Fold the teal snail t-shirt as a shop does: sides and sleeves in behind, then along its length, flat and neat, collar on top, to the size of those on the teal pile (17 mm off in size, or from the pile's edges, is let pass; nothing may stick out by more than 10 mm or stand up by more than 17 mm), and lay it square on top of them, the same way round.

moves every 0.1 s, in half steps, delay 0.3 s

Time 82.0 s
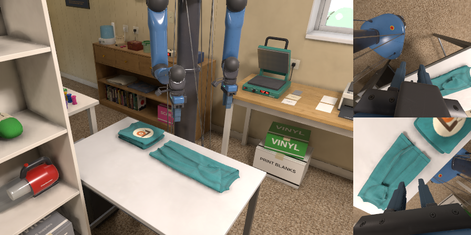C528 R503657541500600500477500597030e480620614 L570656578500600500523500403030e584620652

B497495508
hold
hold
hold
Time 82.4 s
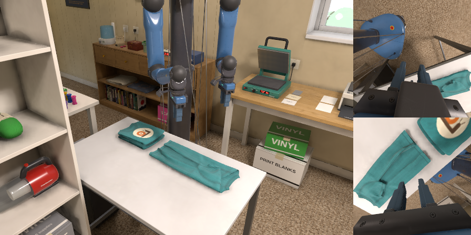C528 R504657542500600500470500595030e476620613 L569656583500600500530500405030e576620659

hold
hold
R498500500500500500506 L496500501500502500506
R496502499500498500500 L489502498500510500500
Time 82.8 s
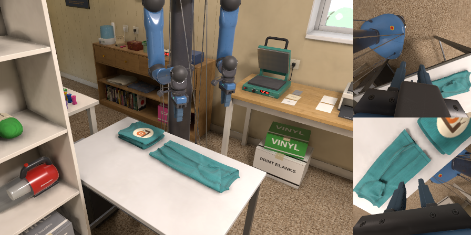C528 R505657542500600500470500595030e475620613 L569656583500600500530500405030e576620659

R491504498500496500500 L482504493500518500500
R489508496500494500500 L478506490500524500500
R489510496500494500500 L474506491500526500500
R489510496500494500500 L472506491500528500500
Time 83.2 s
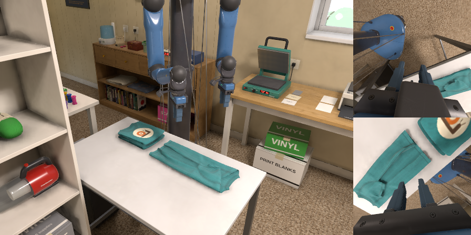C528 R504657541500600500469500595030e475620613 L567656583500600500525500403036e576620659

R487510496500494500500 L472506491500528498500
R487512496500494500500 L472506491500528498500
R487514494500494498500 L472506491500530500500
R487514494500494498500 L471508489500530500500
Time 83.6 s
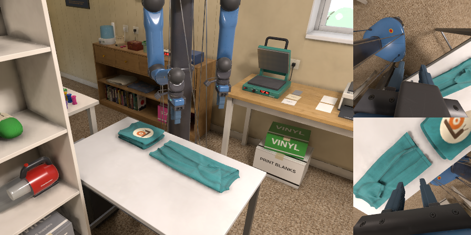C528 R501659540500600500464500593036e475620613 L562658580501600500505500400036e576620656

R487514496500492500500 L469508487500530500500
R485516495500492500500 L468510490500532500500
R485516495500492500500 L468510490500534500500
R485516497500492500500 L467512488500534500500
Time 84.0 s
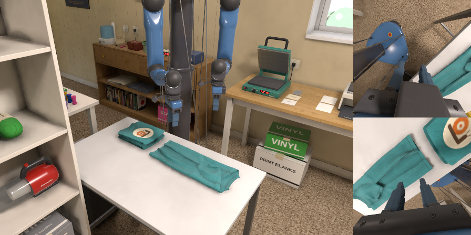C528 R498663539501600500460500592036e474620614 L555660578502600500482500402036e576620653

R485518495500494500500 L467514488500534500500
R485518495500494500500 L465516488500534500500
R487518494500492500500 L465518488498534500500
R485518495500492500500 L465520488498534500500
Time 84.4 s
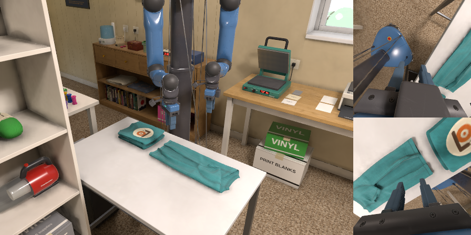C528 R495666538501600500454500589036e474620614 L548662576502600500457500410036e575620649

R485518495500492500500 L465518488500536500500
R485520495500492498500 L465518488500536500500
R484520493500492498500 L465522488500536500500
R485520495502492500500 L465522486500536500500
